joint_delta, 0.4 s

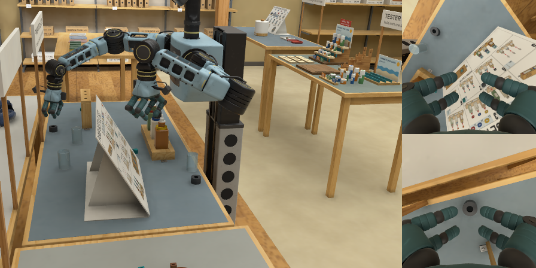R joints 93 26 -114 63 -82 65 -40, 615 -195 62, 13 0 -99, -25 -97 -3, 31, tips 19 -24 109, 19 24 109, -19 23 109, -19 -23 109. L joints 116 107 -91 131 -80 112 68, 289 409 249, 0 0 -100, 75 66 0, 33, tips 19 25 109, 19 -25 109, -19 -24 109, -19 25 109. Torso joints 684. Base. Camera 485 1773 728, -25 -90 -35, -97 25 5

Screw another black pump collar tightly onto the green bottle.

R434472493444485448487499t500500501i500500500m500500500r500500500 L500500500500500500500501t500500500i500500500m500500500r500500500 B500500500
